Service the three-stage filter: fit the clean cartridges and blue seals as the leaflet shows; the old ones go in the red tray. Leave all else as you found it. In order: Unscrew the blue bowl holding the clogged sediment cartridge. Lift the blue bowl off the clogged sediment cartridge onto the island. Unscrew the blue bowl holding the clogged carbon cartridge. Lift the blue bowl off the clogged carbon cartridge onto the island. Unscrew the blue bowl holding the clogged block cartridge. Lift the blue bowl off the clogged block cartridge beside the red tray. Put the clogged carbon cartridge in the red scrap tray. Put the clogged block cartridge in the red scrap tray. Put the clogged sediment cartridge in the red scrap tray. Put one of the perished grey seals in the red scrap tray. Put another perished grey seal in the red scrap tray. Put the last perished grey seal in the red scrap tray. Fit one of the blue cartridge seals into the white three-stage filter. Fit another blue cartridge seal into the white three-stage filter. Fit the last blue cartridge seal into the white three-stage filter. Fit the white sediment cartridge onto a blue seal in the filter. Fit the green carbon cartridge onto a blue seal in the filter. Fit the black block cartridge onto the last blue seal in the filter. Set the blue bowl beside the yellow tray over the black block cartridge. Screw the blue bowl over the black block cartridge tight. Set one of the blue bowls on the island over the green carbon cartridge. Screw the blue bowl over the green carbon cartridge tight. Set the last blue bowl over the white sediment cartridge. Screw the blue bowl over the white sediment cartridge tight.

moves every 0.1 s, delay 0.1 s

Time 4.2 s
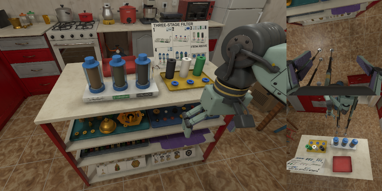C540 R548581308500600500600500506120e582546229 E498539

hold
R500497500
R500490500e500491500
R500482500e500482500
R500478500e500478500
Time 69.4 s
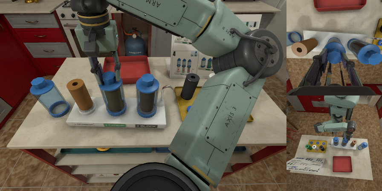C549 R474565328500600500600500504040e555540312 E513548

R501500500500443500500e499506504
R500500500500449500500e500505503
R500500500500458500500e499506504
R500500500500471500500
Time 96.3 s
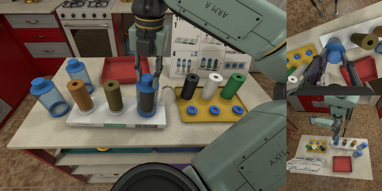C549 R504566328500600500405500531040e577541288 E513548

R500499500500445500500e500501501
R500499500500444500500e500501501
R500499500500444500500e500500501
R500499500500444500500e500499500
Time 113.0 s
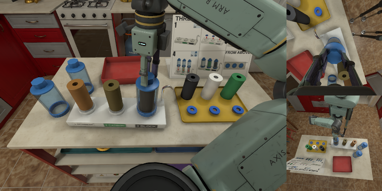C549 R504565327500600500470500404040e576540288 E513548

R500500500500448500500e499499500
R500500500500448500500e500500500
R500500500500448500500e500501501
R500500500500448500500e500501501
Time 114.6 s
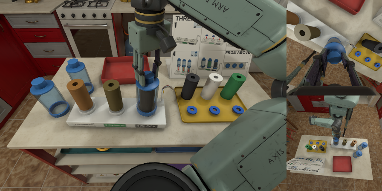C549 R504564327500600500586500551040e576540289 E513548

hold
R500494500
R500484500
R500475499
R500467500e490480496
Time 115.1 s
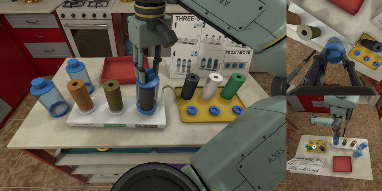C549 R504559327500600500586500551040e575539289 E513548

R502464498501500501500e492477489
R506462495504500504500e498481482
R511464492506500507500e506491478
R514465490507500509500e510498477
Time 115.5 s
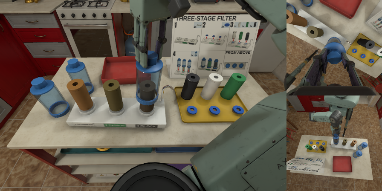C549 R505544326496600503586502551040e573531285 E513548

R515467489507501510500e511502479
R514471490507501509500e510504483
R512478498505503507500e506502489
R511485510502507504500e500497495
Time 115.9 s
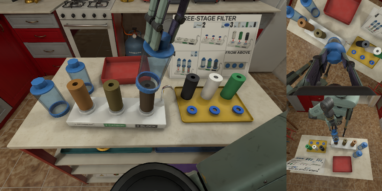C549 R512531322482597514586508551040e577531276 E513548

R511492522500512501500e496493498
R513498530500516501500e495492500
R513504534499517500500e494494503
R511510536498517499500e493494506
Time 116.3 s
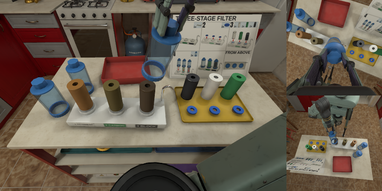C549 R517528332483597517593511534040e576529275 E513548

R507518538496517497500
R503525539493515494500
R499531539490512493500
R497535539489511493500
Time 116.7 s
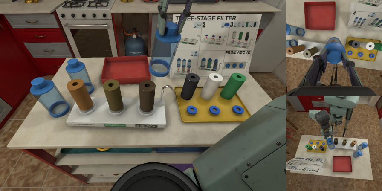C549 R519537348492599511599507511040e571526280 E513548

R499539534492510494500
R503543527496509496500
R506545522498509498500e504514510
R506543517499508500500e507514505
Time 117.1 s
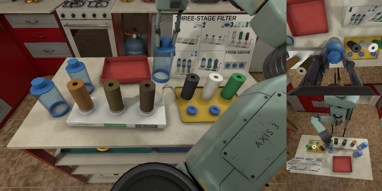C549 R519554362500600500600500496040e565528292 E513548

R505537511500505500500
R503528506501503500500
R501515502
R500506501
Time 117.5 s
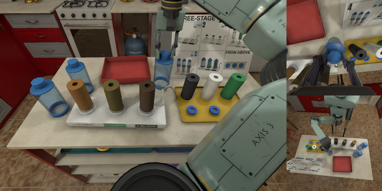C549 R521568366500600500599500489040e568534294 E513548

hold
hold
hold
R500505499
R500511498
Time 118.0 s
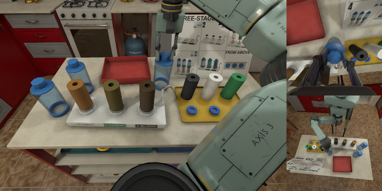C549 R521569366500600500599500489040e569535294 E513548

R501512499
R500509500
R500508500
R500507500
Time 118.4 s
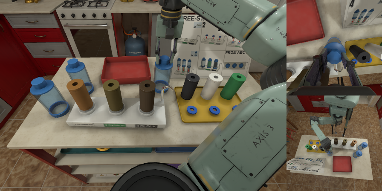C549 R521574366500600500599500489040e570537294 E513548

hold
R500501500
hold
hold
R500500500
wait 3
R500500500500500500528
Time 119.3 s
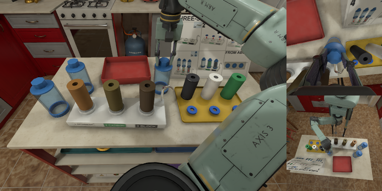C549 R521575366500600500599500489040e571538294 E513548

hold
hold
hold
hold
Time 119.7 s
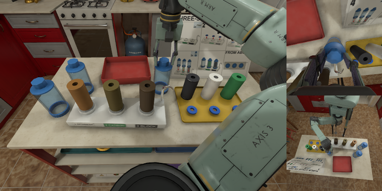C549 R521575366500600500599500489054e571538294 E513548

hold
R500497500
R500488499
R497481497
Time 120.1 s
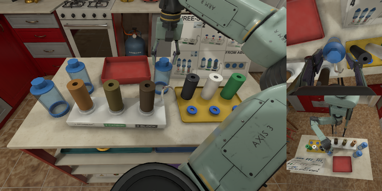C549 R521574366500600500599500489068e571537294 E513548

R491479493
R483480487
R473484479
R465490473
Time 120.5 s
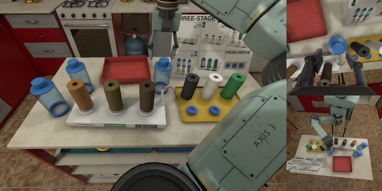C549 R516566361500600500599500489068e568533293 E513548

R461494470e496501506
R460496469e495502509
R460497470
R460497469e490499512
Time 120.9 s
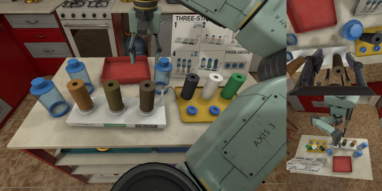C549 R500563348501600501599499489068e566532294 E513548

R459497468e489502515
R460499469e486497513
R463501471e485501517
R466504474e486504518
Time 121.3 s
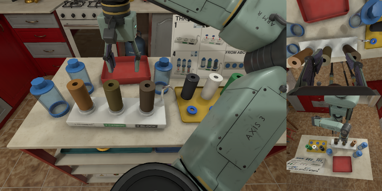C549 R483562335501600501599499489068e561530299 E513548

R476509482e490503512
R486511489
R494511495
R498509499
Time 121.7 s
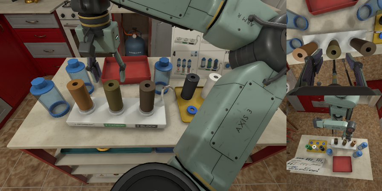C549 R474566328501600501599499489068e557531304 E513548

hold
hold
hold
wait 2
R501500501
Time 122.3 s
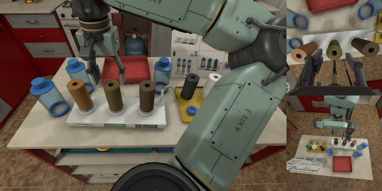C549 R474567328500600500599500489068e557532304 E513548

hold
hold
hold
R500509500
R500517501
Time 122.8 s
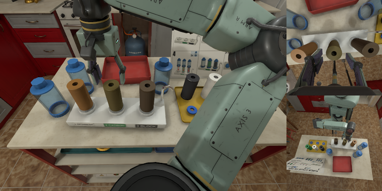C549 R474567328500600500599500489068e557532304 E513548

R501520501
R501519501
R500516500
R500513500
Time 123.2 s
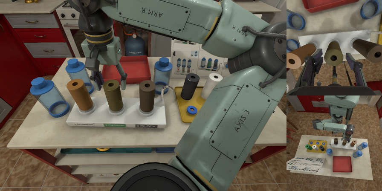C549 R474575328500600500599500489068e559535306 E513548

R500507500
hold
hold
hold
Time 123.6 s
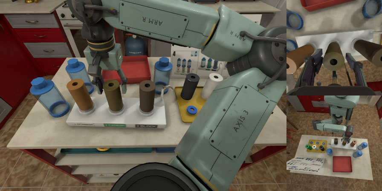C549 R474579328500600500599500489068e559537306 E513548

R500500500500500500474
hold
hold
hold
hold
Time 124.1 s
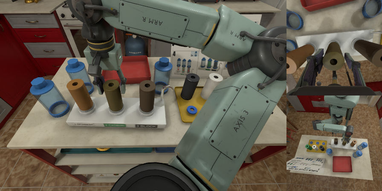C549 R474579328500600500599500489057e559537306 E513548

hold
hold
hold
hold
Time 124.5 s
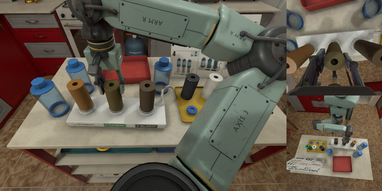C549 R474579328500600500599500489053e559537306 E513548

hold
R500495500
R500485500
R499478506
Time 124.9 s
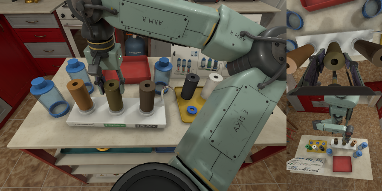C549 R474578328500600500599500489053e559536306 E513548

R499478515500501500500
R500485529500502500500e489494505
R500493543500502500500e486498510
R499499552500503500500e483502516
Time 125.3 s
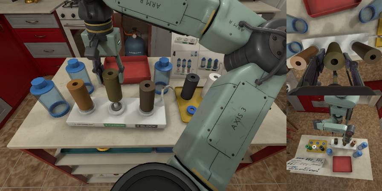C549 R474570335500600500599500487053e556534307 E513548

R498503557500503500500e480505519
R499506557501503500500
R499506556502503500500
R499506557502503500500
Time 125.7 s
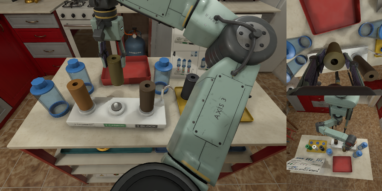C549 R473571358500600498599500483053e547536314 E513548

R499506557501503500500
R499506557501503500500
R499506557501503500500
R498507555502503500500
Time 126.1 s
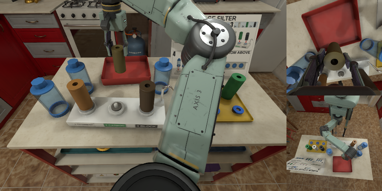C549 R472573382500600498598500479053e534539323 E513548

R498509552502503500500
R499510543502503499500
R499510528
R500507515
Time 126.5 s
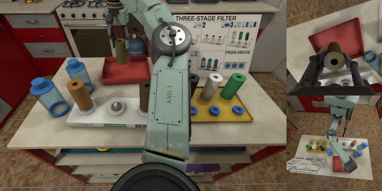C549 R472577403500600498597500474053e515544330 E513548

R500504506
hold
hold
R500499500
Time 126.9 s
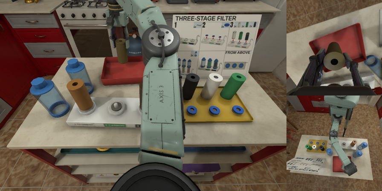C549 R472579407501600500597499474053e511545331 E513548

R500503502
R500510505
R501517505
R501522503
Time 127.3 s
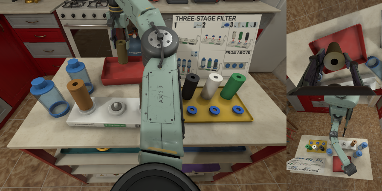C549 R472582408500600500597500474053e511546331 E513548

R501521501
R500515500
R500510499
R500508499
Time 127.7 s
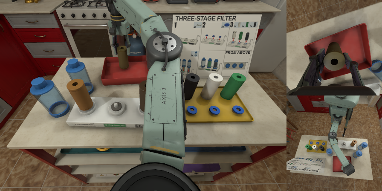C549 R472590409501600500597499474053e514550332 E513548

R500506500
hold
R500501500
hold
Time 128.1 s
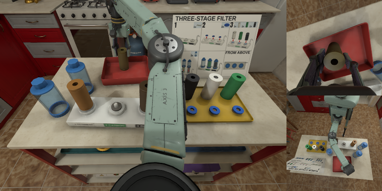C549 R472592409501600500597499474053e515551332 E513548

hold
R500500500
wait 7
R500500500500500500515
hold
hold
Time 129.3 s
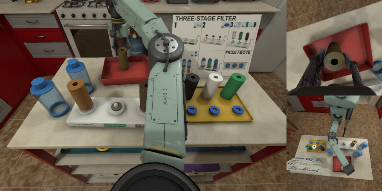C549 R472592409501600500597499474055e515551332 E513548

hold
hold
hold
R500498500
R500489500
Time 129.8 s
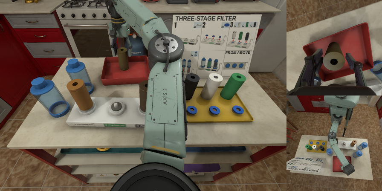C549 R472592409501600500597499474068e515551332 E513548

R500479499
R501471496
R504471490
R509474476
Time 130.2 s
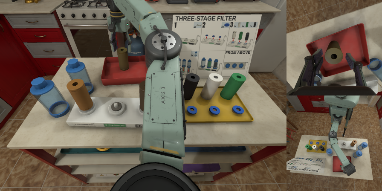C549 R472584408500600500597500474068e513548331 E513548

R515479462
R519484453
R519487450
R519489449
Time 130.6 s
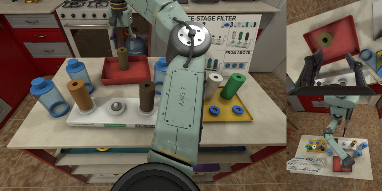C549 R478575394501600501597499474068e530541325 E513548

R520489447498500501500
R520490448
R520490448
R520490448
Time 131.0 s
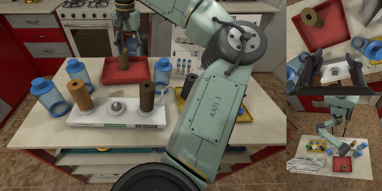C549 R485571375500600501597500474068e550537314 E513548

R519490449
R519490448
R520490448e528496465
R520492449
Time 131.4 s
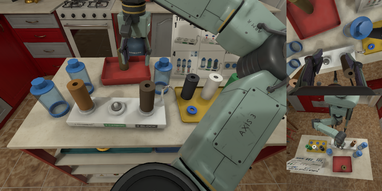C549 R495566350500600501597500474068e564536301 E513548

R518495452
R514502462
R510508474
R505510487
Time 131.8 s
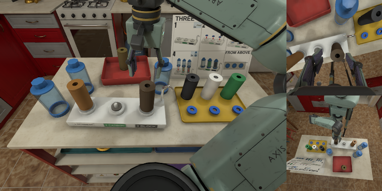C549 R502564332500600501597500474068e574536287 E513548

R502510495
hold
hold
hold
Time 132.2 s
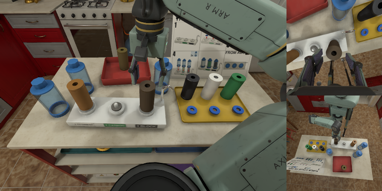C549 R504568327500600500597500474068e577539285 E513548

R499509500
R499517500
R500520500
R500519500e504506498
